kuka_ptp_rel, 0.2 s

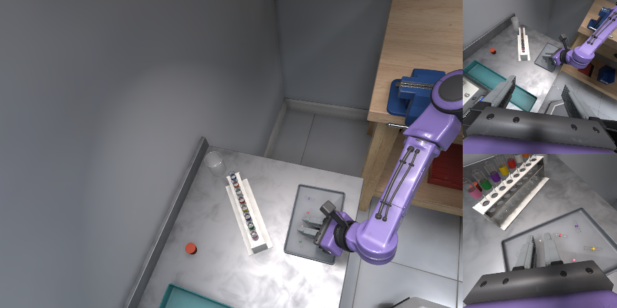R joints 74 52 69 121 -16 89 81, 514 -201 23, 75 -16 -64, -21 -98 0, 20. L joints 159 43 25 133 -14 -18 136, 435 71 261, 30 -68 -67, -92 -38 -2, 94. Torso joints 768. Camera 440 69 884, 34 -42 -84, -92 -34 -20

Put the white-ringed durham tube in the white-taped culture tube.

R: PTP_REL {A1 -0.10, A2 -0.09, A3 -0.03, A4 -0.17, A5 -0.09, A6 -0.06, A7 0.11}
R: GRIP(6.0)
